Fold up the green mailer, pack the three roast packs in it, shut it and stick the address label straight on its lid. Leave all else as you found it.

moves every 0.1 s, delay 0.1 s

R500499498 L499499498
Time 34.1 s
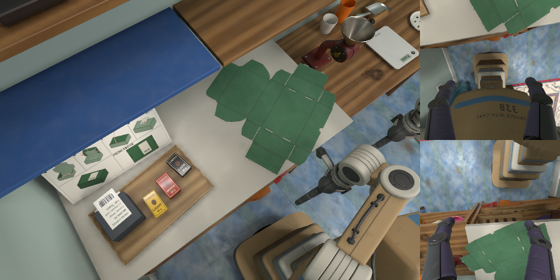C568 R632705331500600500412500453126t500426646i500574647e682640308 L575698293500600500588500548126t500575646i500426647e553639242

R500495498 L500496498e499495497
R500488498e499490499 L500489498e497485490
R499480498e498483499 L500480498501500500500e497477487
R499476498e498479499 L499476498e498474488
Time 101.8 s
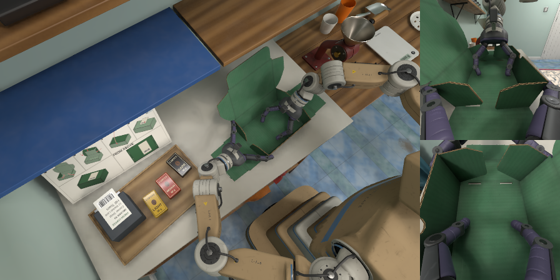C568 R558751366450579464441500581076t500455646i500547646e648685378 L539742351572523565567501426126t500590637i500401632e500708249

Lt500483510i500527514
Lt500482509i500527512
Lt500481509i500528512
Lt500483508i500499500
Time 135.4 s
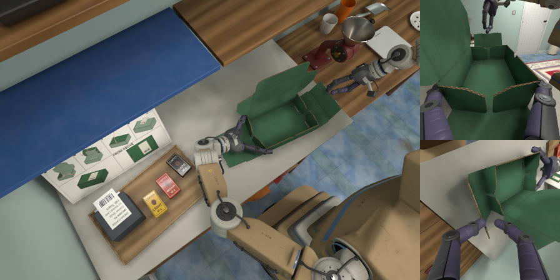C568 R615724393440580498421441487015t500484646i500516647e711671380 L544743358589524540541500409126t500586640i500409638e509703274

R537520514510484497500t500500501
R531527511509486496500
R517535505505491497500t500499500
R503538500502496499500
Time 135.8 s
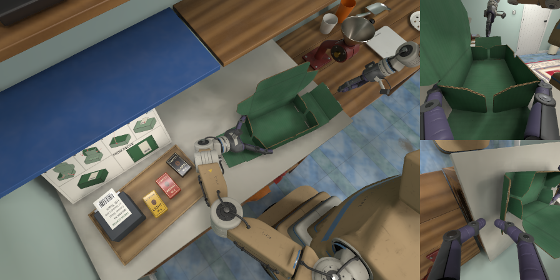C568 R627733398444583497423446466015t500484646i500516647e717675378 L544743358588524540541500409126t500586640i500410638e509703274

R499525498
R500507498
hold
hold
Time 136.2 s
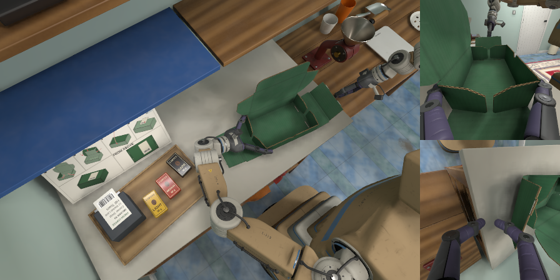C568 R627743398444583496424447464016t500483646i500516647e718680379 L544743358588524540541500409126t500586640i500410638e509703274

R489498493t500494500i500506500e489494504
R478497487t500486500i500514500
R473493485501500499500
R473489485i500511500
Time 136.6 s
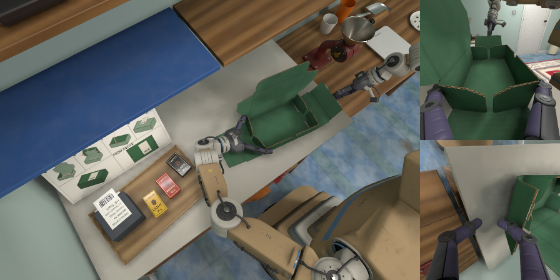C568 R620742394445583497423447464037t500472646i500526647e712677381 L544743358589524540541500409126t500586640i500409638e509703274

R473483485501500498500i500507499
R473481485501500497500
R471482485502500497500i500504500
R470485484502500498500
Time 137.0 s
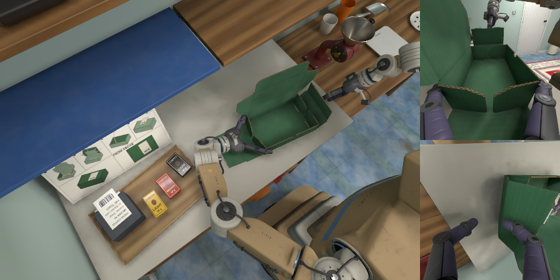C568 R609736389447585498421450463045t500469646i500530646e702672383 L544743358589524540541500409126t500586640i500409638e509703274

R469489484501500498500
R470494485e465489500
R474499486i500502501
R477502487
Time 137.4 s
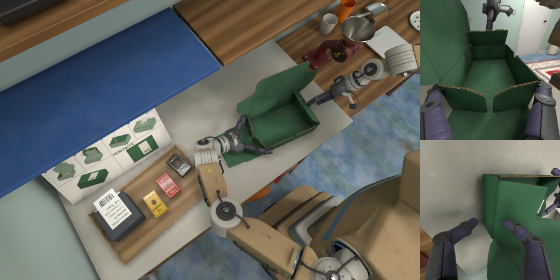C568 R596732383450586499420453463045t500469646i500531646e688667384 L544743358589524540541500409126t500586640i500409638e509703274

R482508491499499499500
R488512494498498496500
R493514496499498493500
R497514497501499490500i500501501
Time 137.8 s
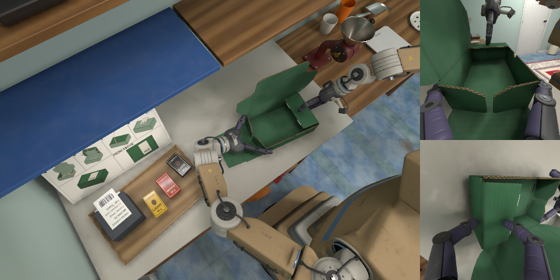C568 R589736379453588496419455462046t500469646i500532646e678667384 L544743358589524540541500409126t500586640i500409638e509703274

R498514498504500488500i500500501
R498512498506500488500i500498500
R499507498504500492500t500504500i500493499
R501502499502500497500t500506499i500491498
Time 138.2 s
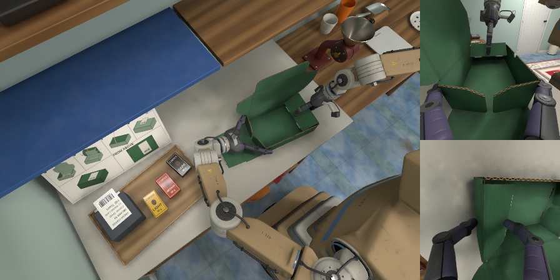C568 R588742379468595500413471459047t500469646i500532647e665665381 L544743358589524540541500409126t500586640i500409638e509703274

Rt500506499i500491498
R501499499t500506499i500492498
Rt500506499
Rt500508499i500493499
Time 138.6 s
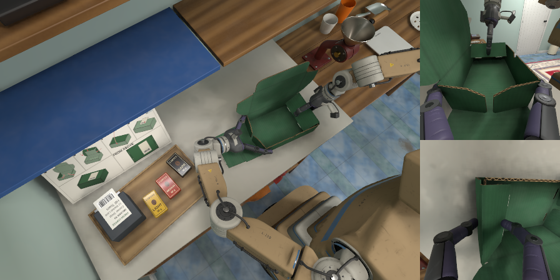C568 R588743379470595501413473459040t500471646i500527646e663665380 L544743358589524540541500409126t500586640i500409638e509703274

R500503499501500498500t500509498i500492499
R500508499503500494500t500510498i500490498
R500511499504500493500t500510498i500489498
R500512499503500493500t500509498i500491498
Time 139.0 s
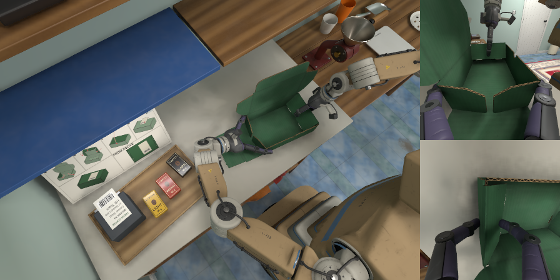C568 R589745379475597504411479459030t500476645i500522645e660664379 L544743358589524540541500409126t500586640i500409638e509703274

R501511499502500495500t500510498i500492499
R501509499501500497500t500511497i500492498
R501506499t500510498i500493499
Rt500506499i500498500
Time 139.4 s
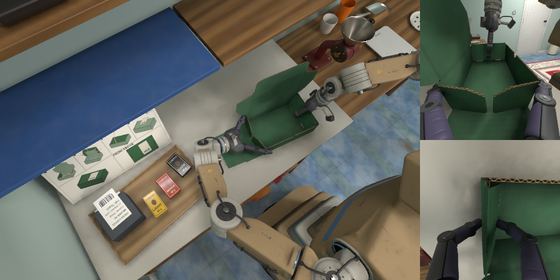C568 R589748380481598507410486458021t500479644i500517644e655665377 L544743358588524540541500409126t500586640i500409638e509703274

Rt500503500i500501501
Rt500501500i500503502
Ri500503502
Rt500501500i500502501
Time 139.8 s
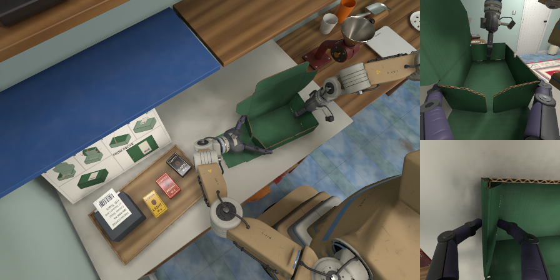C568 R589749379482598507410486458026t500478645i500521645e654665377 L544743358589524540541500409126t500586640i500409638e509703274

R501501499t500508498i500491498
R502501499t500517494i500477491
R504501500t500519493i500475490
R504500500t500520492i500475489
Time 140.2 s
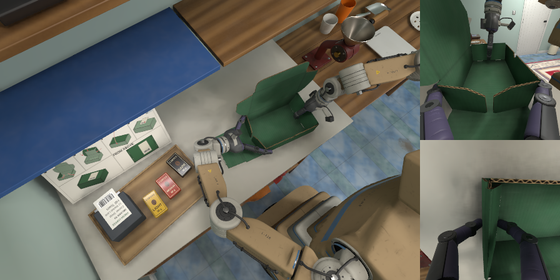C568 R589749380482598507410486458021t500481644i500519646e654666377 L544743358589524540541500409126t500586640i500409638e509703274

R504499500t500519493i500474488
R504498500t500518493i500472487
R503498500t500518493i500471486
R502497500i500470485
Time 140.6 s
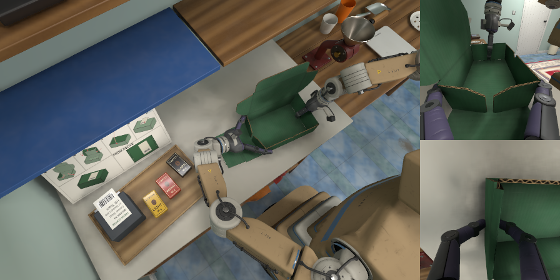C568 R591749380482598507410486458014t500486643i500517646e656666377 L544743358589524540541500409126t500586640i500409638e509703274

R502497500t500517492i500469484
hold
Rt500518491i500468482
hold
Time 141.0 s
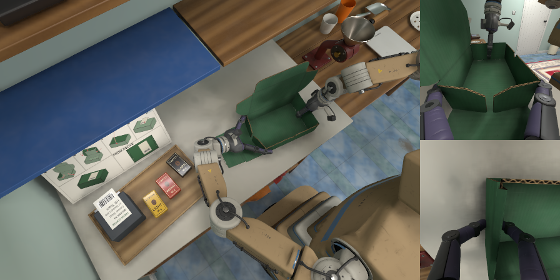C568 R591749380482598507410486458011t500488643i500515646e656666378 L544743358589524540541500409126t500586640i500409638e509703274

hold
hold
hold
Rt500512495i500476487 L500498498
Rt500508498i500481491 L487494492i500506504
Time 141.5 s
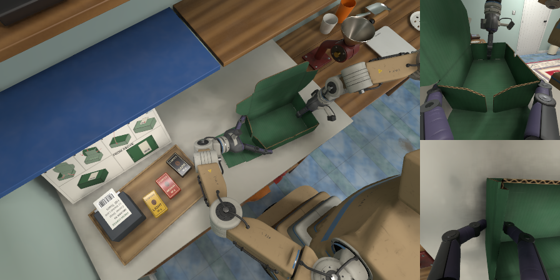C568 R591749380482598507410486458010t500488642i500515646e656665378 L544743358589524540541500409126t500586640i500409638e509703274

Rt500505499i500485493 L474491486
Rt500503499i500488494 L480493489
Rt500503499i500490495 L494496495i500502501
Rt500502500i500492496
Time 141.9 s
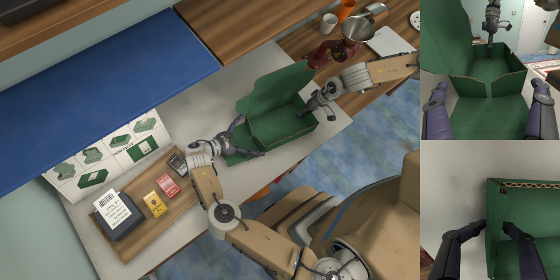C568 R591749380482598507410486458012t500487643i500515646e656665378 L536741354588524540541500409126t500583642i500415641e507701273

Rt500502500i500493497
Rt500504500i500491497
Rt500505499i500492497
R502499500 L503499499
